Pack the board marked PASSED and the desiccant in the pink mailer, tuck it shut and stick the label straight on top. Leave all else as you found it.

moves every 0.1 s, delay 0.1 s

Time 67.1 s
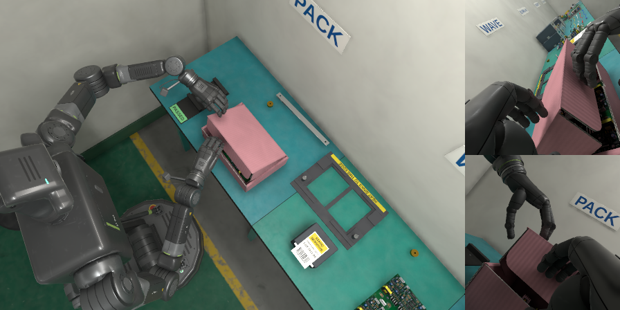C570 R481784363531567568527425561048t515515625i521578625m505578625r487580622l472581609e441790242 L484774396540590481431543558047t515484624i521422625m504422625r488421622l473420610e374746410

R499512498 L496511496506500493500
R499510497 L496513495506500493500
R498507497r499502501 L496514495506500492500
R497503495l500500501 L496517495506501492500i501500500
R492495491 L497519496505503495500
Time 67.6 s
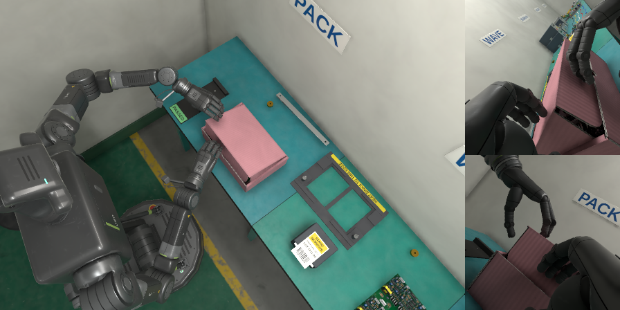C570 R480790362531567567527426561048t515515625i521578625m505578625r487577622l472581609e438790241 L482779395552585490437547562048t515484624i520421625m504422625r488421622l473420610e368749408

R490491486500501500500 L498519497503504497500
R503493474500503501500r501500499 L499519497502505498500
R521498462500505501500r501499499 L500518497501505499500i500502501
R531501456500506500500r501498499 L500517498501504500500
R532501456500506500500 L501514499502504500500
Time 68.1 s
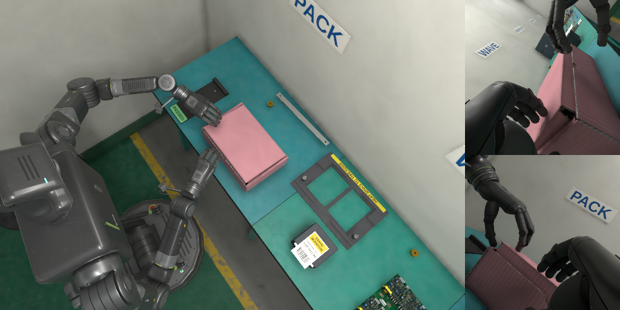C570 R481787351533567566530426560048t515515625i521578625m505578625r487580622l472581610e435790232 L481788394558581490445548568048t515484624i521421625m504422625r488421622l473420610e367755404

R531501458499506501500 L501510500
R531501458499506501500 L501507500501501499500
R531501457500506500500
R531501457500506500500 Li501502499
R532502457499507500500 Li501503499
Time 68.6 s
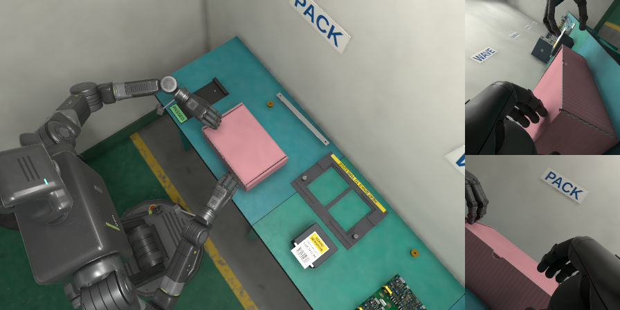C570 R497788327540568562537427557048t515515625i521578625m505578625r487579621l472581610e438786213 L481793394559580489449548571048t515484624i521420626m504422625r488421622l473420610e368758402

R533502457499507501500
R532501458500506501500 L501503499i501504500
R532501457500507500500
R531502458499507500500 Li501504500
R531502458499506500500 Li501504500
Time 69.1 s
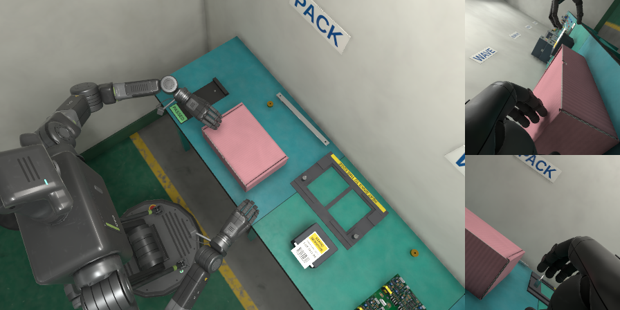C570 R514789303546569556545427552048t515515625i521578625m505578625r487579621l472581610e440779198 L481793394559580489448548571048t515484624i521420625m504422625r488421622l473420610e368758402

R532501457499506500500 Li501505500
R532501457499507501500
R532501459499507501500
R532502458499507500500
R531501458499506500500 Li501505500
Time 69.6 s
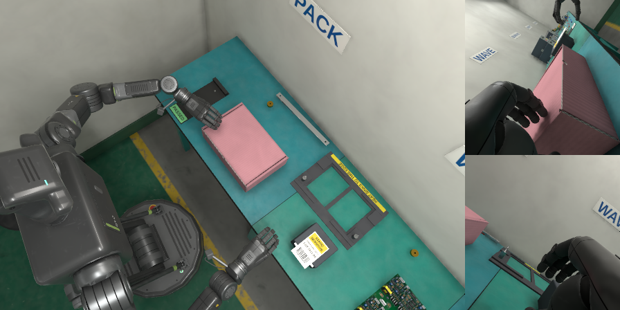C570 R531790279552570549551429548048t515515625i521578625m505578625r487579621l472581610e442770186 L481793394559580489448548571048t515484624i521421625m504422625r488421622l473420610e368758402

R531502458500506500500
R532501458500507500500
R529501462499506501500
R518501477499504500500
R507500493
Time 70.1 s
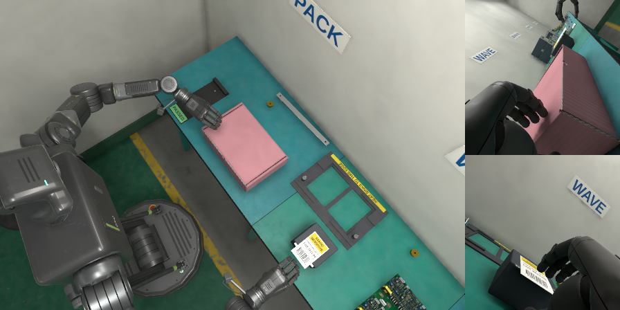C570 R548791256557571542557429542048t515515625i521578625m505578625r487579621l472581610e446762179 L481792394559580489448548571047t515484624i521421625m504422625r488421622l473420610e368758402

R501500500
Li502505500
hold
hold
R500501502
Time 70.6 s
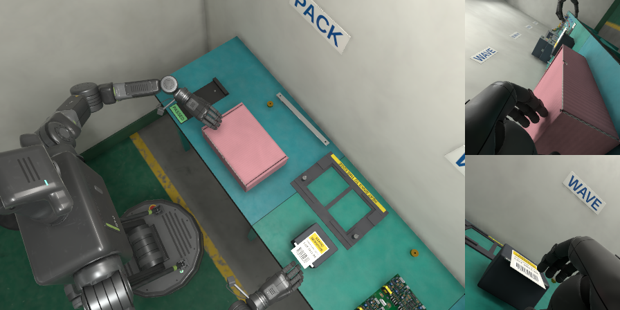C570 R549791253558570541557429541048t515515625i521578625m505578625r487579621l472581610e446762179 L481792394559580489448548571047t515484624i521422626m504422625r488421622l473420610e368758402

R500502503
hold
Li501505499
hold
Li500505499
R502500502t500504500i500497500m499497500r500497500l500498500 Li500505500
R508501507t500505500i500495500m499495500r500495500l500497500
